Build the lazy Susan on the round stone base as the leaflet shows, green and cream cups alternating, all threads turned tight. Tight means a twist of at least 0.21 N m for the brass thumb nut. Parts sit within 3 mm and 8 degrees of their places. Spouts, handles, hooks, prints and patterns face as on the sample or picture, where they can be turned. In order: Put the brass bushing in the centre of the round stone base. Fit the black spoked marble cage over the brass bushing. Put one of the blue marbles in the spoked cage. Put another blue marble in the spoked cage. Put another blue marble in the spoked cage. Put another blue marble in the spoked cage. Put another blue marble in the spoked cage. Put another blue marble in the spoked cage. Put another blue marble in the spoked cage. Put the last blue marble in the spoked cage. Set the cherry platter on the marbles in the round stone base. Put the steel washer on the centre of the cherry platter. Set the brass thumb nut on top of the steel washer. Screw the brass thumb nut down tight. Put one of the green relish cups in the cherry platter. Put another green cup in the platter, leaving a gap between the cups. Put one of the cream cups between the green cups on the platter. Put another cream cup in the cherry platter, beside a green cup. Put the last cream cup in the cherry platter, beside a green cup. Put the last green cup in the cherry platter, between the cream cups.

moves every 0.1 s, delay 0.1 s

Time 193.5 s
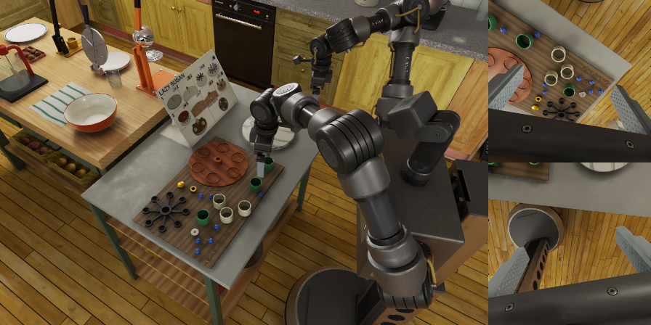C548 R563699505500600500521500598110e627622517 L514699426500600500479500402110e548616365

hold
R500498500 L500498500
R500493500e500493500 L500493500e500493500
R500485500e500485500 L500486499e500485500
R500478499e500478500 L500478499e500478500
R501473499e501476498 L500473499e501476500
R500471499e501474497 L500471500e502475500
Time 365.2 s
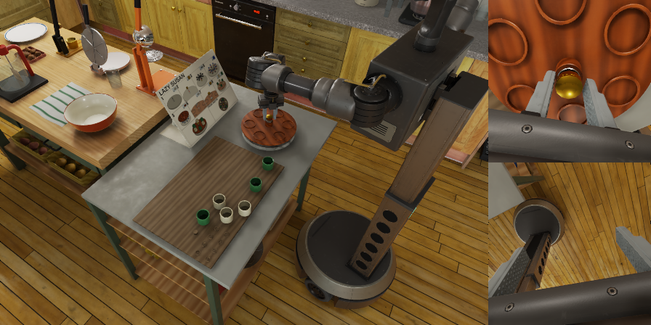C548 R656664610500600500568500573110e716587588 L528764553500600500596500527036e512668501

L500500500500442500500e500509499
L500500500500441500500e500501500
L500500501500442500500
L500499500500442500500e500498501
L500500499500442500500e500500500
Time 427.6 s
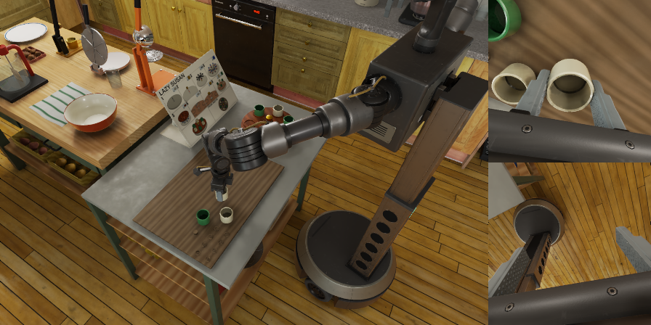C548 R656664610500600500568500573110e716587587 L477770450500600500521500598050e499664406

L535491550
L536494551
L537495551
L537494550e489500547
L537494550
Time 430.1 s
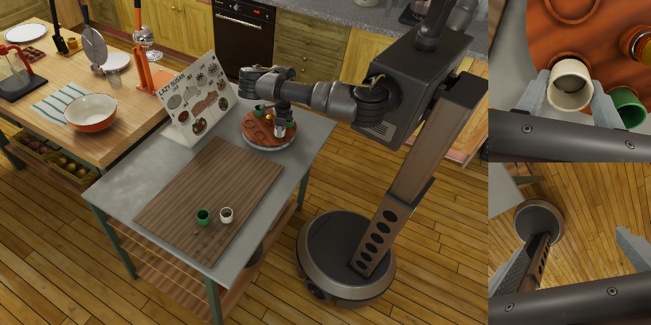C548 R656664610500600500568500573110e716587588 L539767533500600500521500598050e505671490

L500501499
L500503499
L501504500
L500504500
L500504500
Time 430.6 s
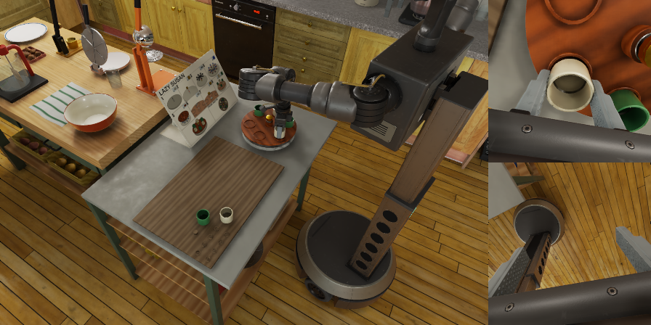C548 R656664610500600500568500573110e716587588 L539769533500600500521500598050e506672490

L500504500
L500504500
L500504500500500500512
hold
hold
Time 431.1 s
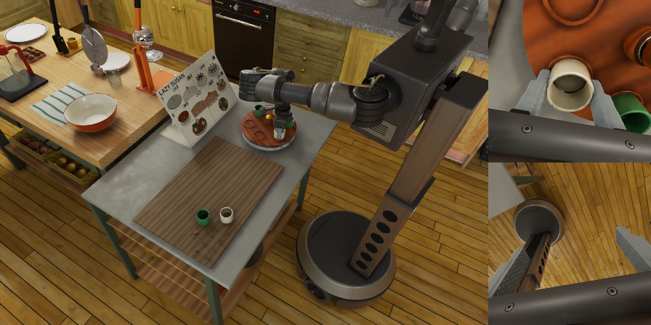C548 R656664610500600500568500573110e716587588 L539771533500600500521500598050e506673490

hold
L500500499
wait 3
L500491500
L500481499500500500503
L498469497
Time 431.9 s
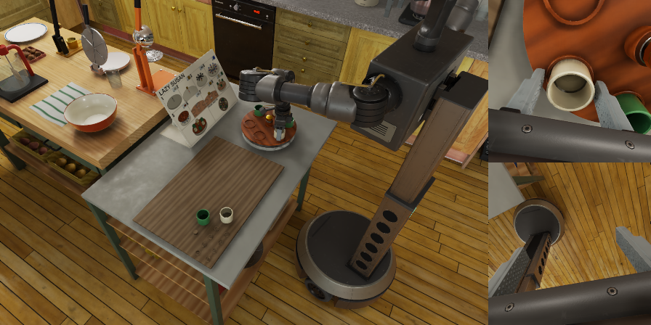C548 R656664610500600500568500573110e716587588 L539770533500600500521500598062e506673490

L495465490
L487470476500498500500
L479481461500496500500
L473493450499495500500e479490450
L470500445499494500500e481495444
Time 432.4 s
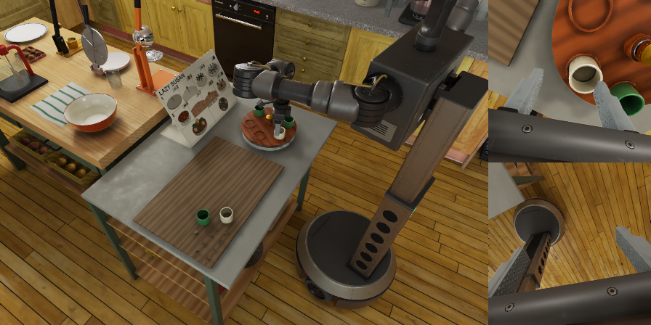C548 R656664610500600500568500573110e716587588 L534756525500600500518500598065e500663481

L470504444500494500500e484498439
L471505444500494500500e487501434
L471506445500494500500e492500435
L471505445499494500500
L470505445500494500500
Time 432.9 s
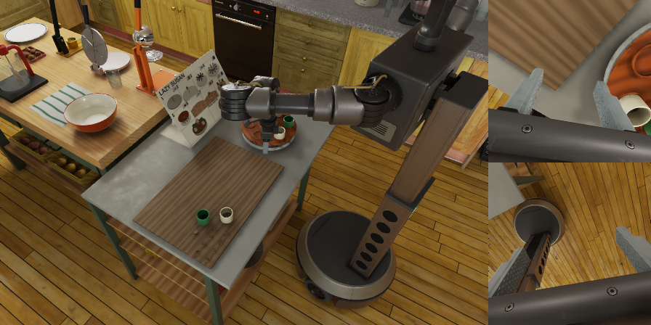C548 R656664610500600500568500573110e716587588 L520758498500600500509500600065e492662451

L470505444500493500500
L470505444500493500500
L470504445500494500500
L471505445500494500500
L471505446500494500500
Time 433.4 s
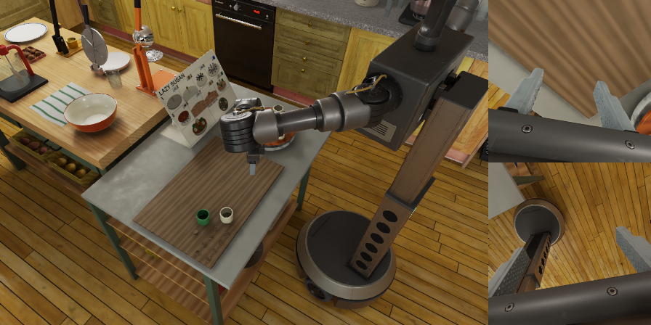C548 R656664610500600500568500573110e716587588 L505760471500600500498500600065e495662418

L471505445499493500500
L470504445499493500500
L470505445500494501500
L471507447500494501500
L475511452
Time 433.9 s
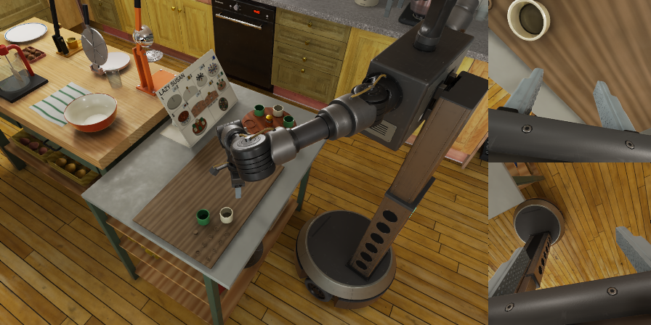C548 R656664610500600500568500573110e716587588 L490762445500600500487500599065e505662395

L480515462500497500500
L487518477
L494518490
L499511499
hold
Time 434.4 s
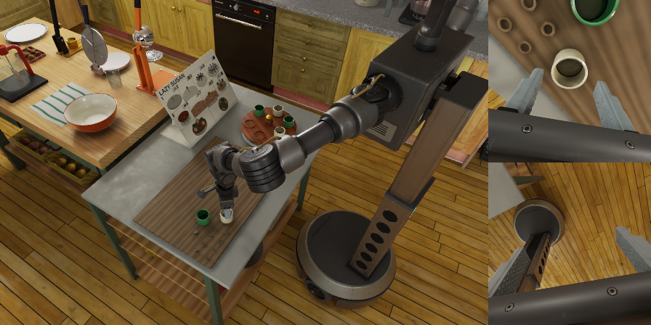C548 R656664610500600500568500573110e716587588 L481770428500600500483500598065e509663389

hold
hold
L500500500
L500504500
L500510500
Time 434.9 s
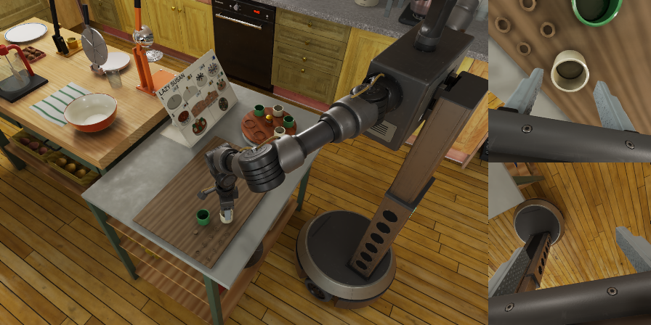C548 R656664610500600500568500573110e716587588 L481771428500600500482500598065e509663389

L500516501e494501508
L500520500
L499519500
L500516499
L500510500
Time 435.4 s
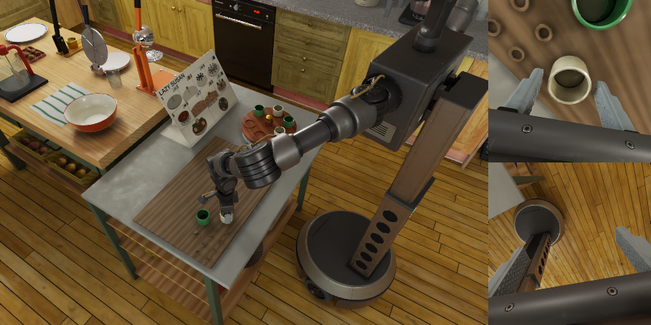C548 R656664610500600500568500573110e716587587 L481778428500600500482500598065e506665393

hold
hold
hold
L500499500500500500481
hold
L500500500
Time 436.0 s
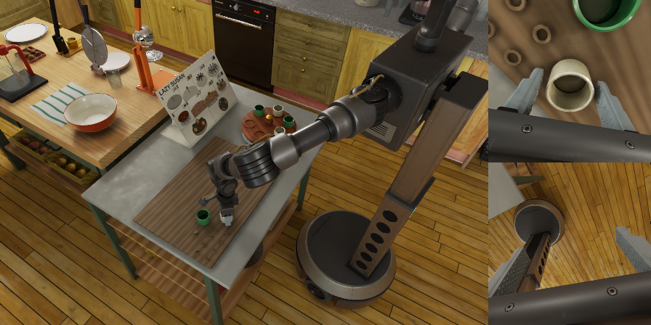C548 R656664610500600500568500573110e716587587 L481781428500600500482500598065e506666394

hold
hold
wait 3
L500492501
L500483502
L502473511
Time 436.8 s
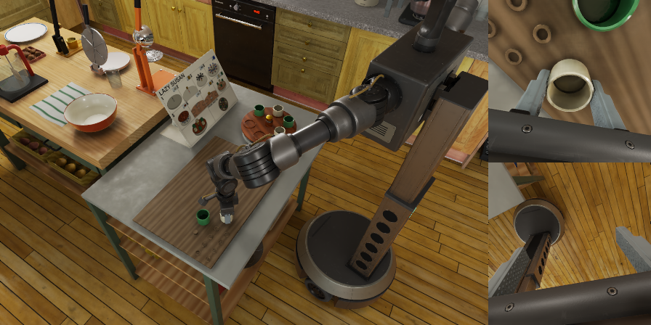C548 R656664610500600500568500573110e716587587 L481779429500600500482500598050e506666394

L505470522
L507474539
L508483551
L509491558
L510494559
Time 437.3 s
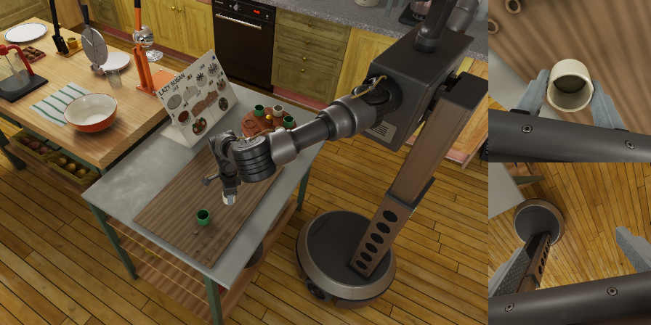C548 R656664610500600500568500573110e716587587 L484768444500600500482500598050e504663396

L511495559
L511495559e481501552
L511496559e483498554
L511495558e487501553
L511496559e490502553
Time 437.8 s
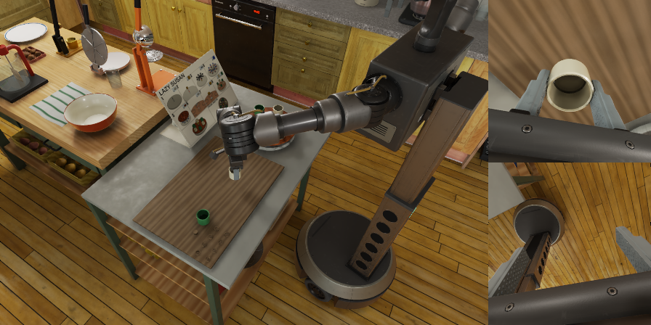C548 R656664610500600500568500573110e716587588 L489766473500600500482500598050e495663420

L510495558
L510496558
L510494558
L511496559
L511495558
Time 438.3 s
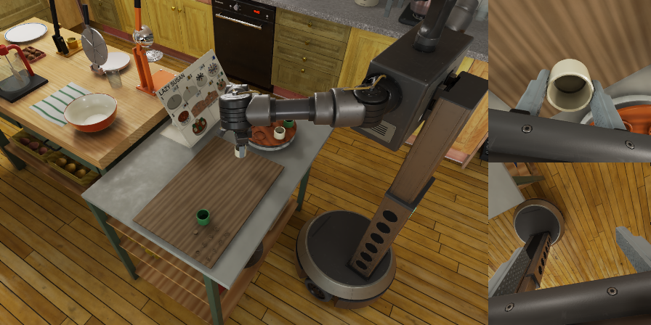C548 R656664610500600500568500573110e716587588 L495764501500600500482500598050e492664446

L511495559
L510495558e512497555
L511495559
L510495558
L511497557
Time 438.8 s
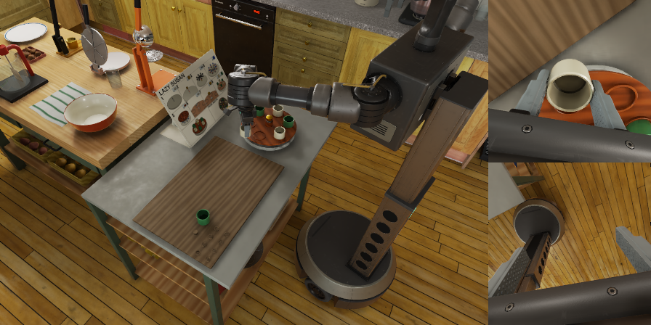C548 R656664610500600500568500573110e716587588 L500761530501600500482500598050e497665473

L510499555
L508505547
L506511535
L503516519
L501515507
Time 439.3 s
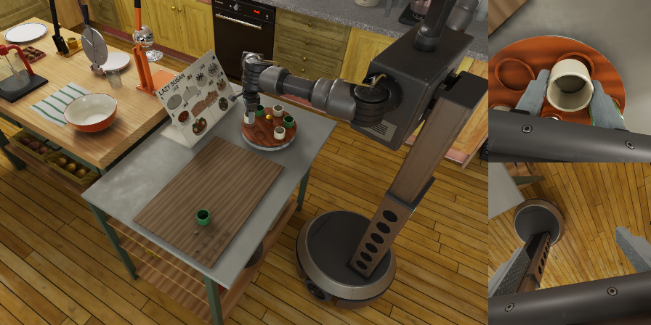C548 R656664610500600500568500573110e716587588 L505764553500600500482500598050e509668497

L499510500
hold
hold
hold
hold
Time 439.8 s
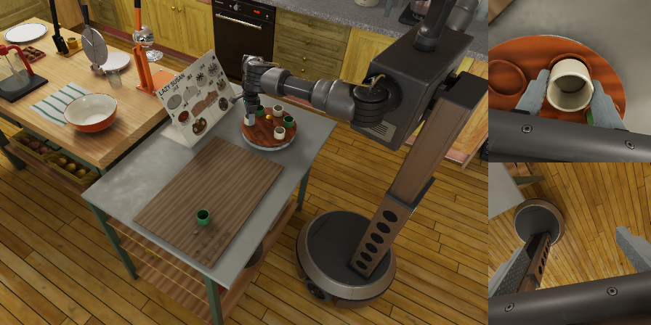C548 R656664610500600500568500573110e716587588 L504767553500600500482500598050e512671499

L500501500
L500503499
L500504499
L500504500
L500504500
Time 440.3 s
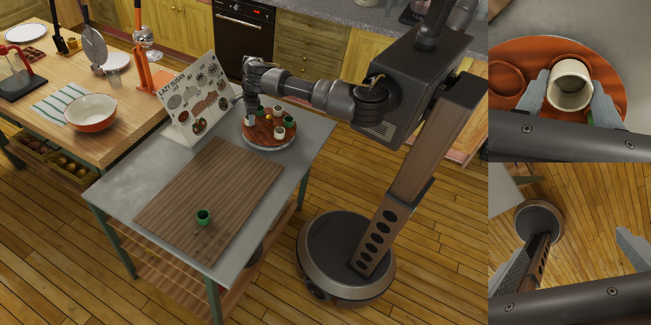C548 R656664610500600500568500573110e716587588 L505768553500600500482500598050e512671499

L501504500
L500503500
L500503500500500500512
hold
L500501499
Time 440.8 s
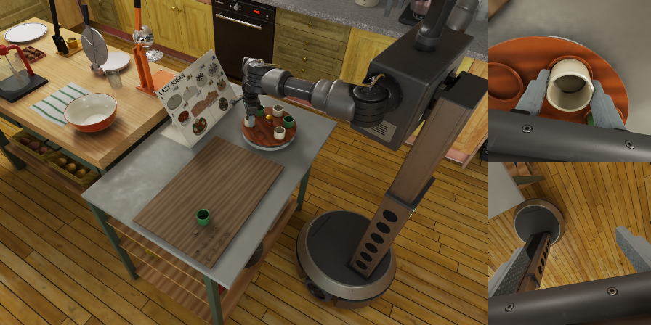C548 R656664610500600500568500573110e716587588 L505770553500600500483500598052e512673500

hold
hold
hold
L500492500
L500483499500499500503
L499471497
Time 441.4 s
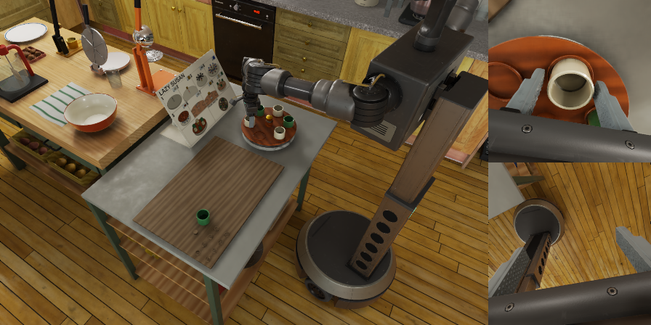C548 R656664610500600500568500573110e716587588 L505769553500600500482500598062e512673500

L497465491
L492468478
L487479462e475481464
L482491450500499500500
L481499445500498500500
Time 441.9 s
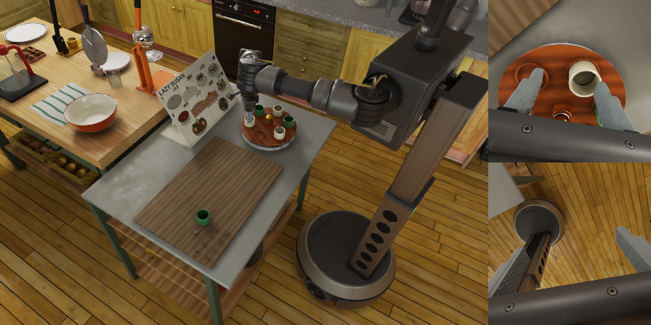C548 R656664610500600500568500573110e716587588 L501756543500600500482500598065e504663490

L480503443
L480504443499498500500
L481504443
L481504444500498500500
L481505443500498499500
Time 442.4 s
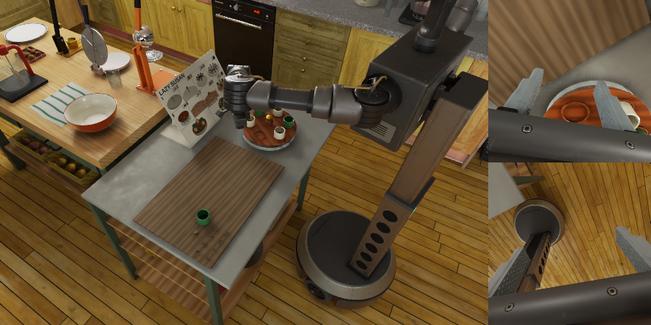C548 R656664610500600500568500573110e716587587 L491757516499600500479500598065e494662464

L480505442e495497449
L480505443500498500500
L480503444500498500500
L481504444
L481504444500498500500
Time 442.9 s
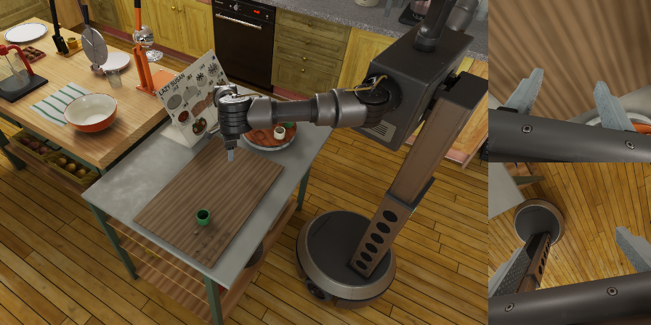C548 R656664610500600500568500573110e716587588 L481759488500600500475500597065e492661438

L481504443
L480504443500498500500
L480504443
L480504443499498500500e512496464
L481504443
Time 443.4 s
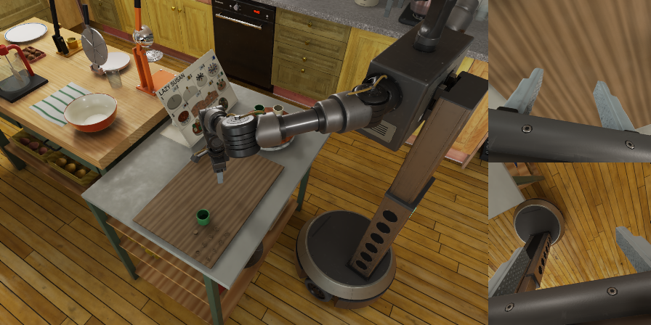C548 R656664610500600500568500573110e716587588 L471761461500600501473500596065e496661416

L480504444500498500500
L480505444500498500500
L481506445500498501500
L484511453
L487516463500499500500
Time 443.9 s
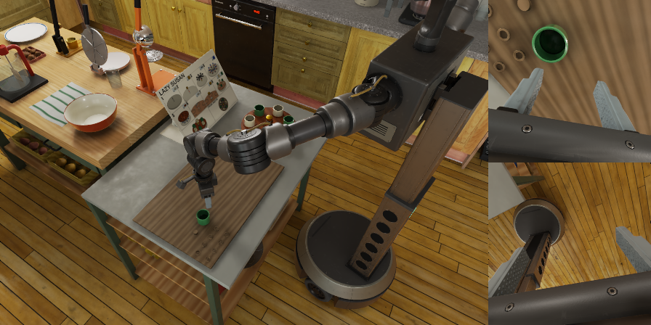C548 R656664610500600500568500573110e716587588 L462764434500600500470500595065e501661402

L492518478
L497516492
L500510500
hold
L500500500
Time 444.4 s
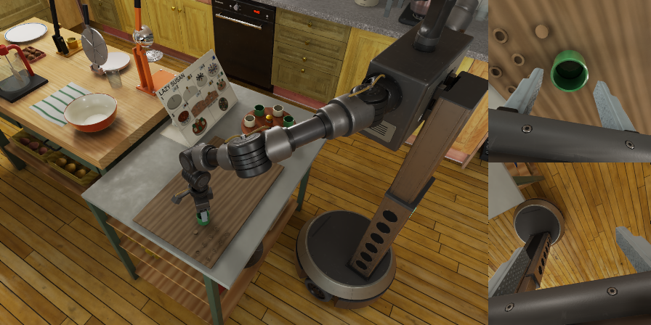C548 R656664610500600500568500573110e716587588 L459771426500600500469500595065e502665401

hold
hold
L500506500
L500513500
L500520500
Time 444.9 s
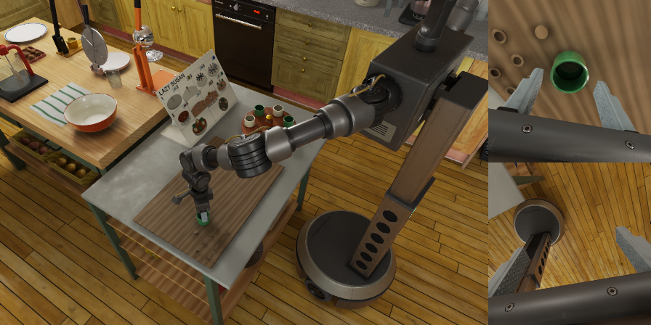C548 R656664610500600500568500573110e716587588 L459772426500600500469500595065e502665401

L500522500
L500518500
L500512500
L500506501
hold
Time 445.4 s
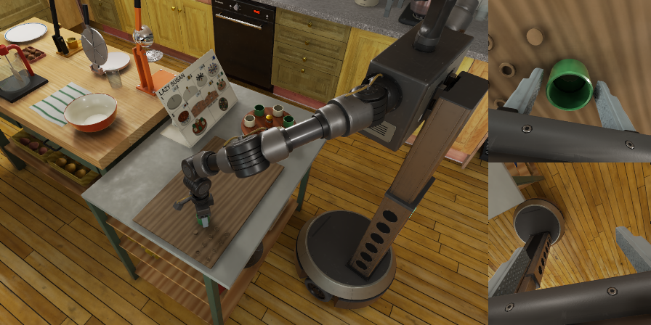C548 R656664610500600500568500573110e716587588 L459781426500600500469500595065e501670405

hold
L500499499500500500481
hold
L500500500
hold
hold
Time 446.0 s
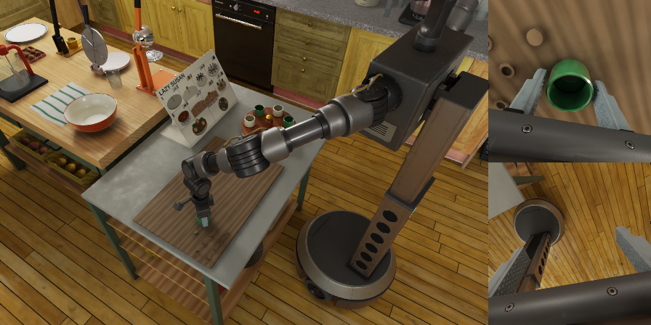C548 R656664610500600500568500573110e716587588 L459781426500600500469500595050e500670405

hold
L500500500500500500496
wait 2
L500492500
L501482502
L506472511e502482491
L512468523500501500500
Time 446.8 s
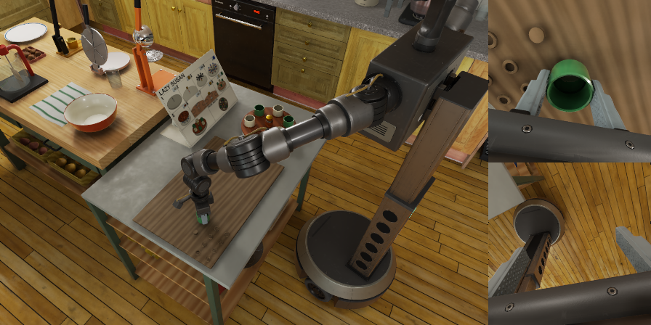C548 R656664610500600500568500573110e716587588 L459777427500600500469500595050e501668404

L520474538500503500500
L525483548500504500500
L528491555500504500500
L528494556500504500500
L529496555500504499500
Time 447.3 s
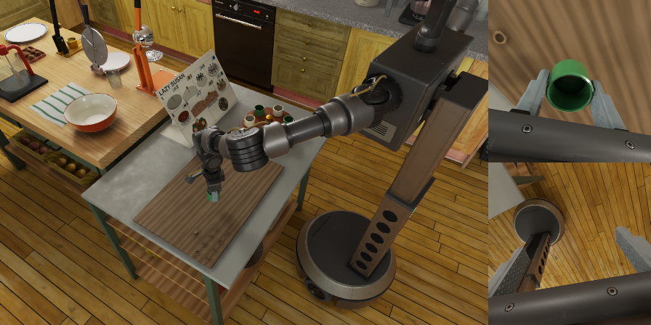C548 R656664610500600500568500573110e716587588 L470767447500600500474500597050e500663405

L529495555500504499500e487499535
L529495556500504500500e488498537
L528495556500504500500e489500540
L529495555500504500500e490502544
L528495555500504500500e492501545
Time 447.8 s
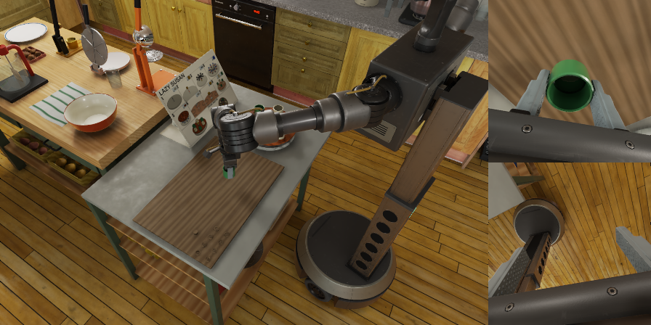C548 R656664610500600500568500573110e716587588 L484765474500600500481500598050e494663421

L528495554500504500500e494501547
L529495555501504499500e496501551
L529495555500504499500
L529495555500504500500
L528495555500505500500
